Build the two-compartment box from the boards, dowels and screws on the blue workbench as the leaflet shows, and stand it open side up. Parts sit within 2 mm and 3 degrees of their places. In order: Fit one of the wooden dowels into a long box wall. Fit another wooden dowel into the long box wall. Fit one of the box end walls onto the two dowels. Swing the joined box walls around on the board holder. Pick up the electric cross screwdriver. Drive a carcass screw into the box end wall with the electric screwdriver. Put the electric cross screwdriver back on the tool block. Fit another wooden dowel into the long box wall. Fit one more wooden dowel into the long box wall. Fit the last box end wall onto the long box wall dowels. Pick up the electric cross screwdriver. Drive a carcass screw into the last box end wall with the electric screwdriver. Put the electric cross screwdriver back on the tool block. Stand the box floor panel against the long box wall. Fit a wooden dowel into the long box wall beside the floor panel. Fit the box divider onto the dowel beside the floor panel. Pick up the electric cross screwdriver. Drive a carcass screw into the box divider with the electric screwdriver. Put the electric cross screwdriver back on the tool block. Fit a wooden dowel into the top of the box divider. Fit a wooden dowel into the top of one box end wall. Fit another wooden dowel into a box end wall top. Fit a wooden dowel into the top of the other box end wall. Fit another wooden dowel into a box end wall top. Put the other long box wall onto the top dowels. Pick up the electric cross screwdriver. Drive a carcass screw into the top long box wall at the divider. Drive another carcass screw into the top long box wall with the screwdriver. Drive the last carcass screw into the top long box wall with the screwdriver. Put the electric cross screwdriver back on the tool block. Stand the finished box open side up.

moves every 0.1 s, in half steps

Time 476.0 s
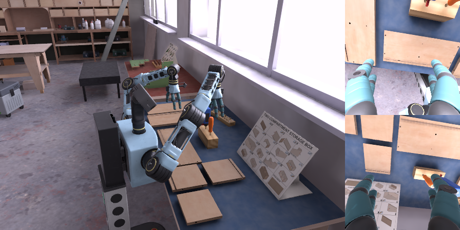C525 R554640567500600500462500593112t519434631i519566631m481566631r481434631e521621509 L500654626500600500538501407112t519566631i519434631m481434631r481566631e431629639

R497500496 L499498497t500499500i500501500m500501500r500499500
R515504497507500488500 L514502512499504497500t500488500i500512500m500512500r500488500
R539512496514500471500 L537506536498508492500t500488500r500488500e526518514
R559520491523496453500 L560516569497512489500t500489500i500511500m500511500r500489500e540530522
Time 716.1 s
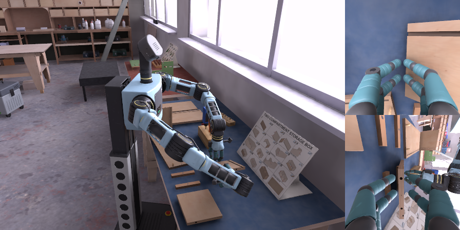C525 R557695502477540589490409539018t519482629i519515629m481516628r481485629e505633466 L560709551500600500524500403004t519510631i519490631m481490631r481509631e543633624

R483536561t500497501i500505501m500505501r500495501
R484528559 Lt499503501r500503501
R482526558
R484522555m500504501 Lr500503501
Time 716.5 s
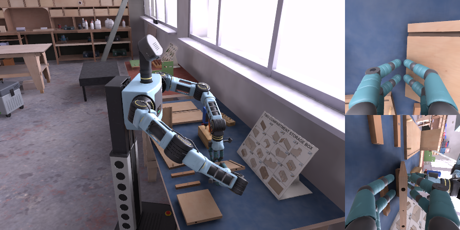C525 R555700511477539589490408538032t519476631i519524631m481524631r481476631e504635466 L560709551500600500525500403004t518510631i519490631m481490631r481510631e543633624

R485520549t500499500
R490512535
hold
hold
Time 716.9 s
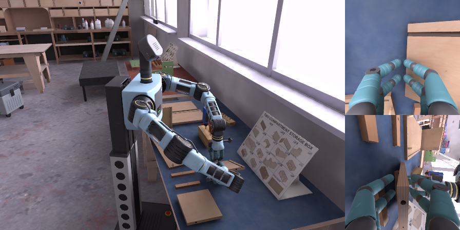C525 R553702516477540589490408538033t519475631i519525631m481525631r481476631e504636466 L560709551500600500525500403004t518510631i519490631m481490631r481510631e543633624

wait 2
Lt500503501
hold
R498500499
hold
Lr500504501
hold
Lt501503500
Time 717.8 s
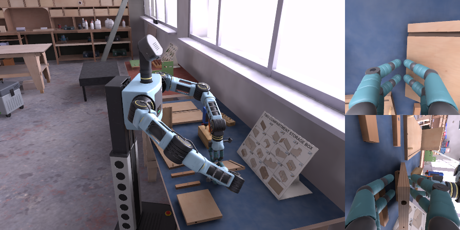C525 R553703516477540589490408538033t519475631i519525631m481525631r481476631e504636466 L560709551500600500525500403004t518510631i519490631m481490631r481510631e543633624

hold
R499498502
Rt500505500i500495500m500496500r500505500
Lt500496498i500509496m500510496r500492497
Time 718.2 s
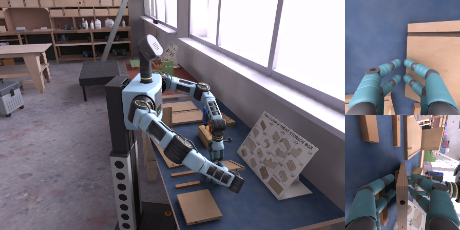C525 R553703516477540589490408538029t519478631i519523631m481523631r481478631e504636466 L560709551500600500525500403004t519510630i519490631m481490631r481510631e543633624

Rt500505500m500496500 Lt500488495i500520490m500520490r500481491
Rt500505500i500495500m500496500r500505500 Lt499482490i500528482m500528482r500472482
Rt500499500i500495500m500496500r500499500 Li500524485m500525484r500475484
Rt500499500m500496500r500499500 Lt500487494i500520488m500521487r500478487
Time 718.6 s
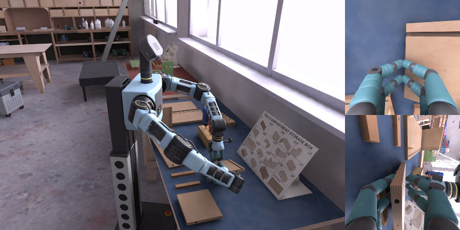C525 R553703516477540589490408538021t519481631i519518631m481519631r481480631e504636466 L560710551500600500524500403000t518506628i519496628m481495629r481505629e543633623

Ri500495500m500496500 Lt500504503i500494503m500495502r500505502
Ri500495500m500496500
Rm500496500 Li500495502
Ri500495500m500496500
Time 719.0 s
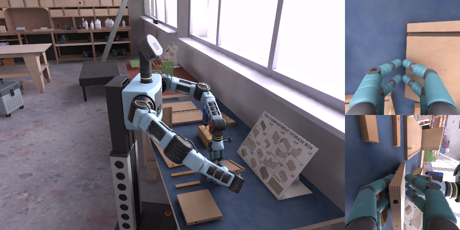C525 R553702516477540589490408538017t519479631i519512631m481514631r481479631e504636466 L560709552500600500525500403000t519507630i519491631m481491631r481507630e543633624

Ri500495500m500496500 Lt500504501
Rm500496500 Lt500505502r500504502
Ri500495500m500496500 Lr500505502
Ri500501500m500496500 Lt500506502
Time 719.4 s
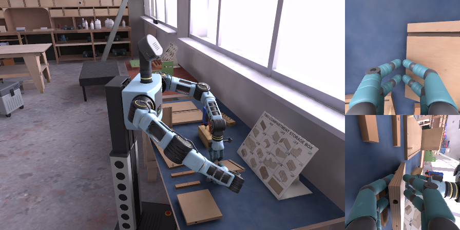C525 R553702516477540589490408538013t519479631i519508631m481509631r481479631e504636466 L560709552500600500525500403001t518508630i519490631m481491631r481508630e543633624

Ri500501500m500496500 Lt500506502r500506502
Rm500496501
Rt500510497i500484493m500486494r500516495 Lt500506503r500506503
Rt500528486i500461471m500464472r500541476 Lt500507503r500507503
Rt500540472i500452445m500453444r500553451
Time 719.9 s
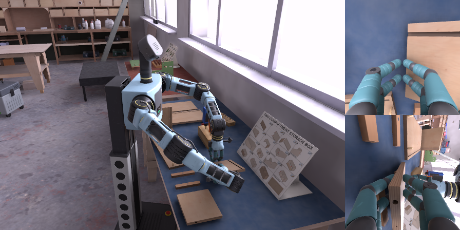C525 R553702516477540589490408538010t519481631i519507631m481507631r481481631e504636466 L560709552500600500525500403002t519508631i519490631m481491631r481508630e543633624

Rt500542468i500452438m500453437r500553444
Rt500541469 Lt500507502r500507502
Rt500540470
Rr500552445 Lr500508502
Lt500507502
hold
Lt500508503r500508503
L499502497
L497484505
L496454516t500509502i500499500m500499500r500509502
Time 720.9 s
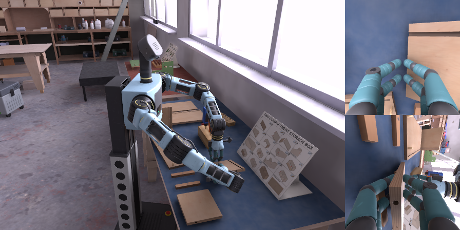C525 R553702516477539589490408538007t519482630i519506630m481505630r481482630e504636466 L559709552500600500525500403005t518511632i519490631m481491631r481511632e543632624

L498424524499490502500t500511501i500496500m500495500r500511501
L505406528497476501500t500501499r500501499
R496482503 L520406522496460503500t500496498r500497498
R496458503 L533416511496444503500
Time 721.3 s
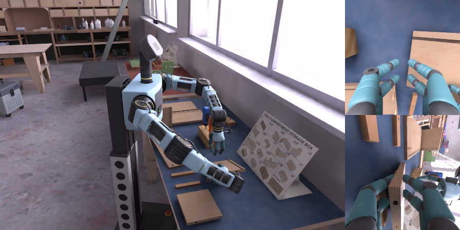C525 R553702516477539589490408538007t519482630i519506630m481505630r481482630e503636465 L561696555500600499534499406014t518517632i519487631m481486631r481517632e545626630

R501434503496500500500 L542426502495434504500r500497499
R504418505490500497500 L544434499495430504500
R513416509479498493500 L546434500494428503500
R521418516462496486500e496420486 L546436500494428503500
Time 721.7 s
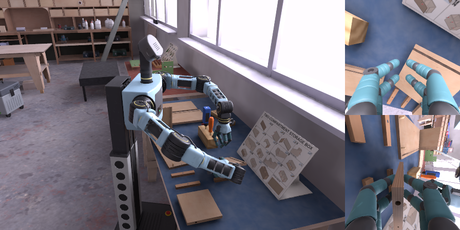C525 R554691516477544587489410543007t519483629i519506630m481505630r481482630e501628461 L568684555499600496567498426012t518515631i519486631m481486631r481515631e545622631

R530430521449494481500t499539472m500454437 L546436500494428503500
R534442525439494478500 L547436498494430503500
R538450526437494477500 L545436497494430503500
R540454526435494476500 L545436497495428502500
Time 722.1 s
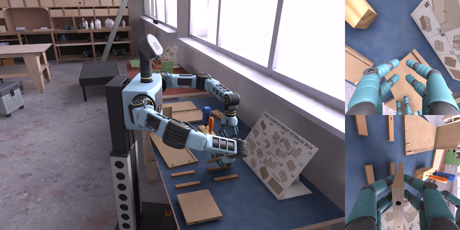C525 R560682520480571567479430568007t518483629i519506630m481506630r481482630e502614462 L576674555499600492591497459012t518515631i519486631m481486631r481515631e545618630

R540456526435494476500 L544436499495428502500
R538458527433494477500 L544436499495428502500
R537458529433494477500 L546436500495430502500
R537458529433494477500e540432577 L546436500494428503500
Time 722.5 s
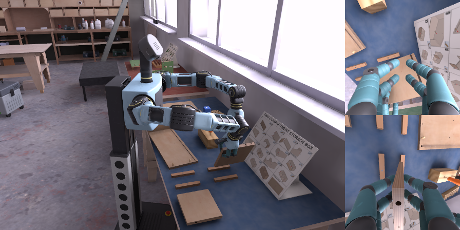C525 R566677522487591540471458586007t518483629i519506630m481506630r481482630e508601470 L583665554501599489600498493012t518515631i519486631m481486631r481514631e545613627

R535460528437494477500 L542442498495434502500
R531466523445494479500 L535448499495442502500
R522474519460496485500i500452438m500454436 L523462499496460500500
R512484511478498490500 L512478500
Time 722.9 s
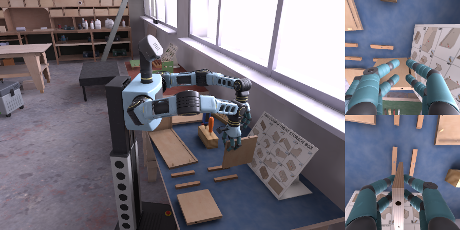C525 R572671526498600504464496593007t518483629i519506630m481506630r481483630e513592482 L591655553504599487595500532012t518515631i519486631m481486631r481514631e544610623

L502490501498490499500
R499496502
hold
L497500501
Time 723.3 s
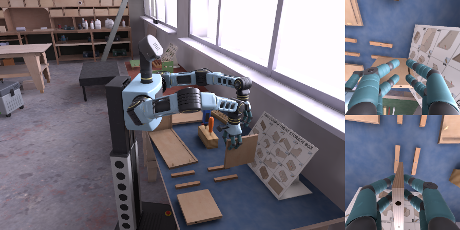C525 R573670526500600500464500593007t518483629i519506630m481506630r481483630e514591484 L591654553505599487593500536012t518515631i519486631m481486631r481514631e544609623

hold
hold
Rt500539473m500454435r500552446 B499500500
B493501500
B483501500
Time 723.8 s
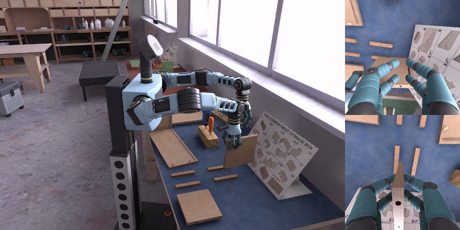C525 R572671527499600500464500593007t518483629i519506630m481506630r481483630e513591484 L590655553504599487593501536012t518515631i519486631m481486631r481514631e543609623

B470502500
B459503500
B449504500
R492494502499500497500 B441505500
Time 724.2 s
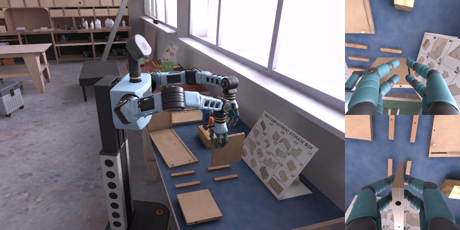C525 R554670531500600500464500593007t518483629i519506630m481506630r481483630e497590487 L572654557505599487593500536012t518515631i519486631m481486631r481514631e527609627

B436505500
R499498502 B433505500
B432505500
B434505500
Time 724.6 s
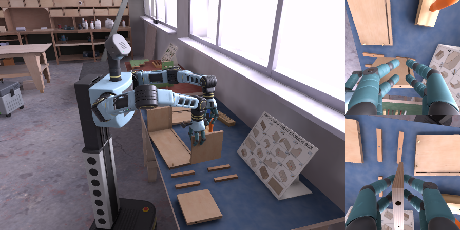C525 R526670537500600500464500593007t518483629i519506630m481506630r481483630e471590493 L544654563505599487593500536012t518515631i519486631m481486631r481514631e500609632

Rm500454434 B438505500
B444504500
B452504500
B462503500
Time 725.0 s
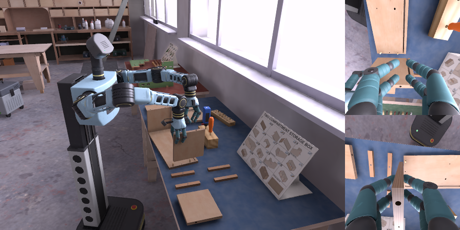C525 R506670541500600500464500593007t518483629i519506630m481506630r481483630e448591499 L524654568505599487593500536012t518515631i519486631m481486631r481514631e477609637

B473502500
B485501500
hold
hold
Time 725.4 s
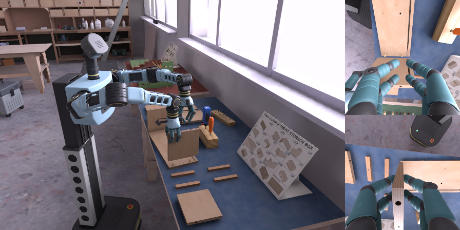C525 R499670543500600500464500593007t518483629i519506630m481506630r481483630e440591501 L517654569505599487593500536012t518515631i519486631m481486631r481514631e470610638

hold
hold
Rt500538474i500452437m500454433
hold
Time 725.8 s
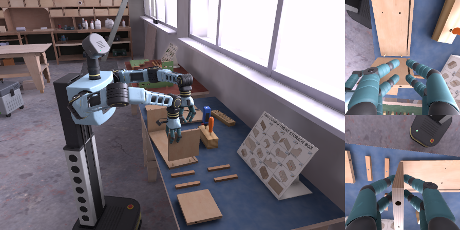C525 R499670543500600500464500593007t518483629i519506630m481506630r481483630e440590500 L517654569505599487593500536012t518515631i519486631m481486631r481514631e470609639

hold
hold
L499500502
hold
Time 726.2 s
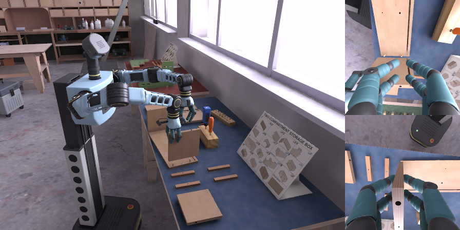C525 R499671543500600500464500593007t518483629i519506630m481506630r481483630e440591500 L518654569505599487593500536012t518515631i519486631m481486631r481514631e470609639

hold
hold
hold
R496506503 L497516501
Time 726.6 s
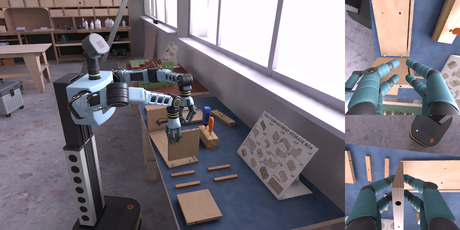C525 R499670543500600500464500593007t518483629i519506630m481506630r481483630e440590500 L517654569505599487593500536012t518515631i519486631m481486631r481514631e470609639

R495514504502498496500e507518495 L498530499501500498500
R494520506e507522492 L498528499
R494518506500498496500e507524492 L498516499
R495510504
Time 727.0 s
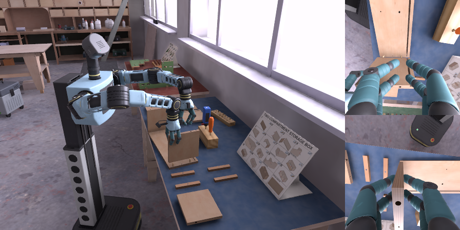C525 R499674543501600500463500593007t518483629i519506630m481506630r481483630e441593499 L518658569505599487593500536012t518515631i519486631m481486631r481514631e470611639

Rt500538475m500454432
L496498503
R499498502501500498500
hold
hold
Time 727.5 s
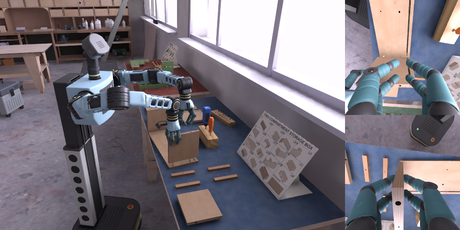C525 R499675543502600500463500593007t519483629i519506630m481506630r481482630e441594499 L518658569505599487593500536012t518515631i519486631m481486631r481514631e470611639

hold
R496496503
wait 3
R499502502 L505494478490502497500
R499508502m500454431 L516490454480502491500
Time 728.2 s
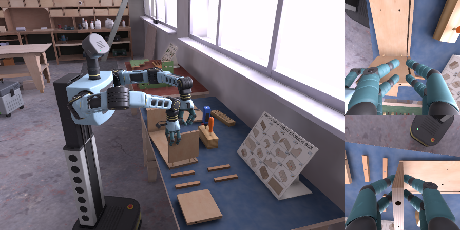C525 R499675544502600500463500593007t519483629i519506630m481506630r481482630e441594499 L518658567506599485593500536012t518515631i519486631m481486631r481514631e470611638

R497512501 L526486428470502488500
R498512499 L530484416465500485500
R497510501 L530486416465500485500
R497510501 L526490428468500487500
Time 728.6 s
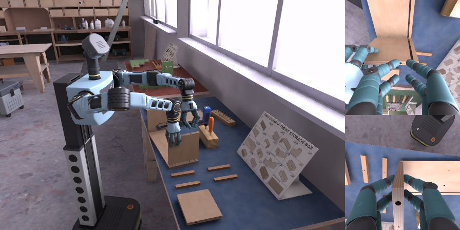C525 R499677543502600500463500593007t519483629i519506630m481506630r481482630e441595499 L523656553512594468594500535012t518515631i519486631m481486631r481514631e469613632

R496510503 L518502451478500490500
R496510503 L508514473
R499510502 L503514490493500496500
L501510498
